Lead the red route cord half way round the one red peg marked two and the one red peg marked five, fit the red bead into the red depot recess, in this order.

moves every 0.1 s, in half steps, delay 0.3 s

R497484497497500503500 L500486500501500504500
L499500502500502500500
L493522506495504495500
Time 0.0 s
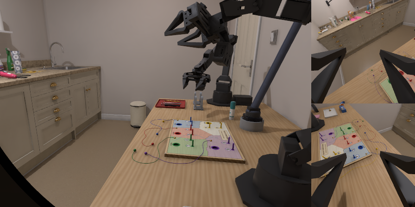C515 R546549503455551427415501553066 L516496392420533550560535572066

L487554512491510488500
L482584519486514481493
L482604524485518475500
L484616531486522473488
L482622534486524473500
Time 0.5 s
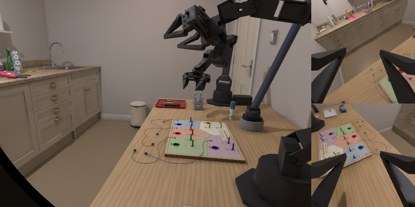C515 R546549503455551427415501553066 L515501394424538552564536568066

L482626534488522472493
L480626534490520472500
L478626535493520473493
L479624537495518474500
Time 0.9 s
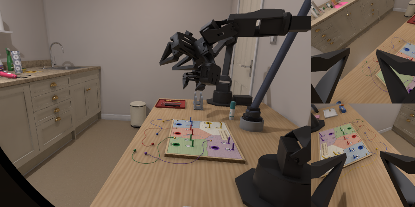C515 R546549503455551427415501553066 L513520399437554557577532555047

L480624541496518476493
L481620543496518478500
L477616546499516480497
L478614549499514480500
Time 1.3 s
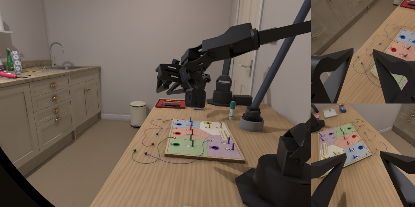C515 R546549503455551427415501553066 L510541405454565560588522543033

L476614550499512480500
L475598546500510484500
L476578542501508489500
L480552534502506493500
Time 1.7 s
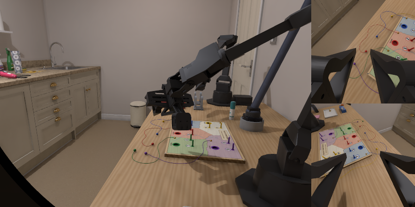C515 R546549503455551427415501553066 L507562411469572562593511534028

L483530528
L485512523502502499500
L486502518
hold
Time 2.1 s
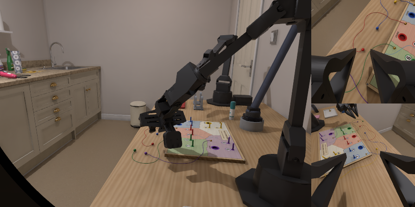C515 R546549503455551427415501553066 L505577416478575562595504530028

hold
hold
hold
hold
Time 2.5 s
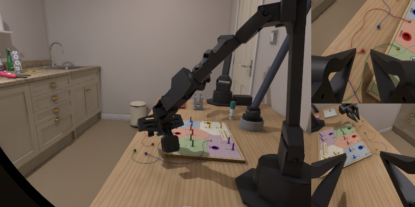C515 R546549503455551427415501553066 L504579417479576562596502529028

L488500518
L486514525503500503500
L485526529
L484530531
L485526527
L485518521503498503500
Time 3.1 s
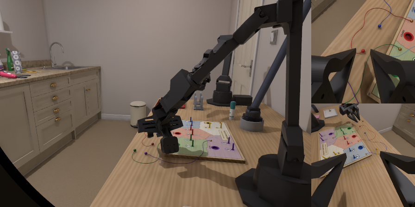C515 R546549503455551427415501553066 L504583419479576562596502530028

L488506516
L489498513
L491492513504500505500
hold
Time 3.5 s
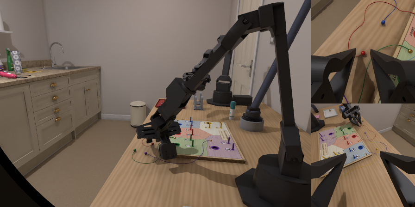C515 R546549503455551427415501553066 L503588421479576562595501530028

hold
L494490510
hold
hold
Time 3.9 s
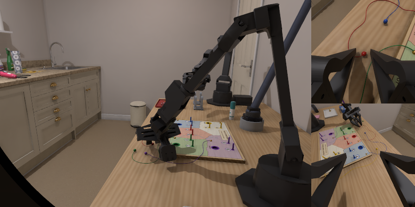C515 R546549503455551427415501553066 L502589421478575562595502531028

L502496506501502502500
L507502502500502500472
L509502502
hold
hold
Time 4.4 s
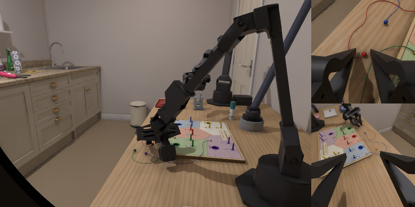C515 R546549503455551427415501553066 L502589421478575562595502531027

hold
hold
L507494504
L499474504503502503500
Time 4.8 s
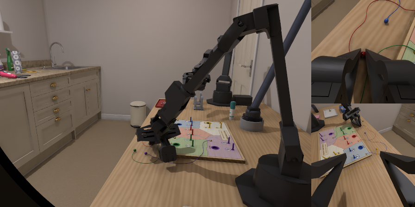C515 R546549503455551427415501553066 L502589421478575562595502532008

L492448508507502504500
L494420522510504508500
L495400536513506509500
L498404544511508509500
L502420545509510510500
L499440535506508509500
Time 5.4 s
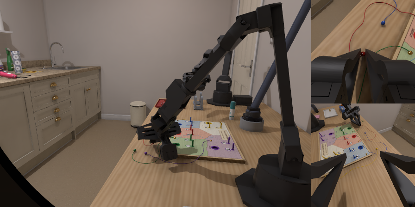C515 R546549503455551427415501553066 L503585422479574564595500531008

hold
hold
hold
L490468525504500505500
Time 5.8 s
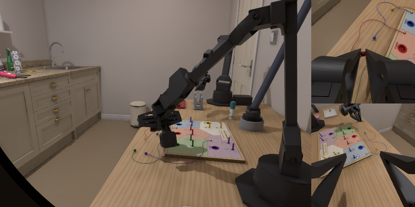C515 R546549503455551427415501553066 L504577427481572566596501527008

L489464542503502503500
L488450570503504503500
L487438591501508502500
L492430608499512502500
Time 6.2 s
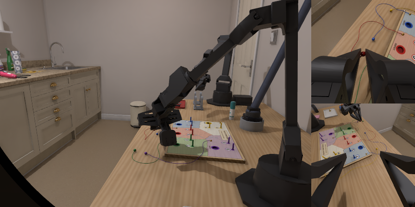C515 R546549503455551427415501553066 L504576428481572566596500528008

L499428616497516505500
L519440615498516507500
L542456607498518509500
L571480584498518509500
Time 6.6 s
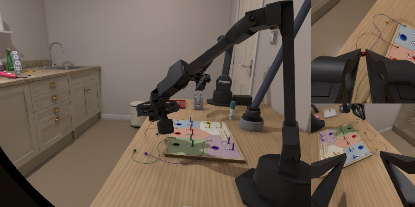C515 R546549503455551427415501553066 L503569440484573566597499525008

L591502560500518508500
L601524537500516506500
L605542519501514504500
L605552513501510502500
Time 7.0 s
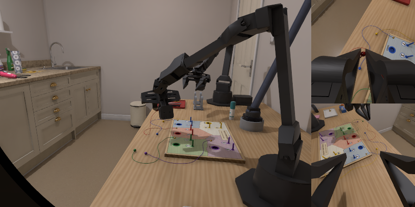C515 R546549503455551427415501553066 L512566456489575565599502515008

L603554513501506502500
L601546520
L599532527
L593512520502500501500
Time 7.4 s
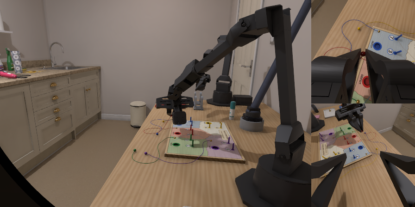C515 R546549503455551427415501553066 L528577458493576564600502508008

L586494505505500503500
L575484479
L559472457
L535474437
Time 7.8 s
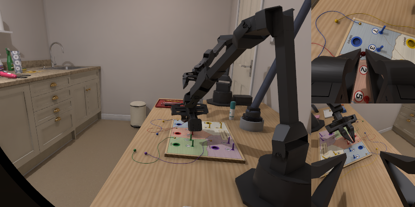C515 R546549503455551427415501553066 L542583461493577564600502508008

L512476422506496500500
L498480416
L486482412
L475484418
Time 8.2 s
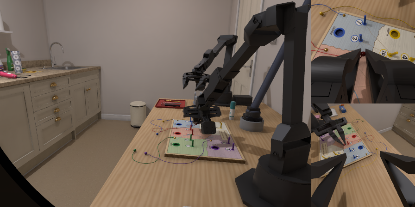C515 R546549503455551427415501553066 L552582452493576564600504506008

L463486427
L443488449502498499500
L424492471498498499500
L414492497491498498500
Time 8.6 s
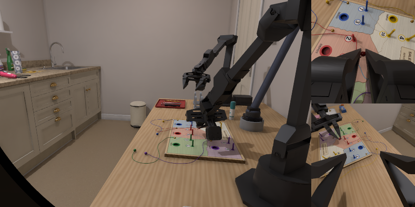C515 R546549503455551427415501553066 L550581440493576565600503508008

L410494518489500499500
L421496538488504501500
L435500549490506503500
L451498549
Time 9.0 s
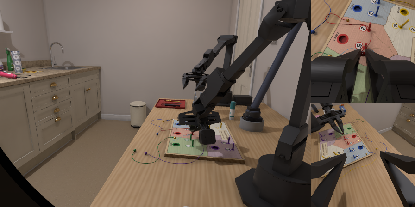C515 R546549503455551427415501553066 L540582434494578562600500510008

L464496543
L476494534501502504500
L484490525
L491488521
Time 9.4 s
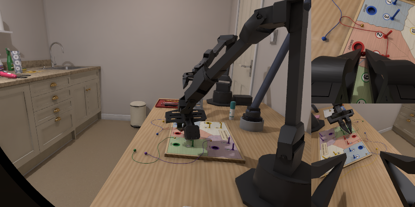C515 R546549503455551427415501553066 L531583440495582557600500508008

hold
hold
L495486514
hold
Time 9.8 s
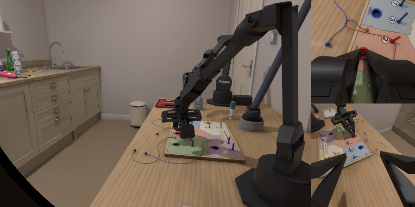C515 R546549503455551427415501553066 L528584442495582556600501507008

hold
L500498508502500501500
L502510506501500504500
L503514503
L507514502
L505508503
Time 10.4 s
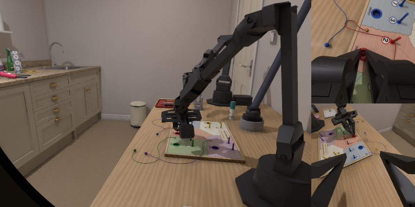C515 R546549503455551427415501553066 L528585443495582557600501508008

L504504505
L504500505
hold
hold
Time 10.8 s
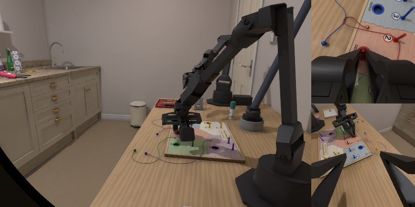C515 R546549503455551427415501553066 L529587442494582556600502508008

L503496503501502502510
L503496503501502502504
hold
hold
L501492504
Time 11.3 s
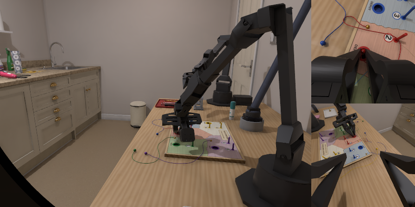C515 R546549503455551427415501553066 L529588442494582556600502508013

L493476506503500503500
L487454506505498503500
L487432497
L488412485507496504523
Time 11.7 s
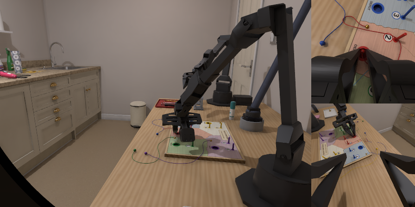C515 R546549503455551427415501553066 L529588442494583556600502508012

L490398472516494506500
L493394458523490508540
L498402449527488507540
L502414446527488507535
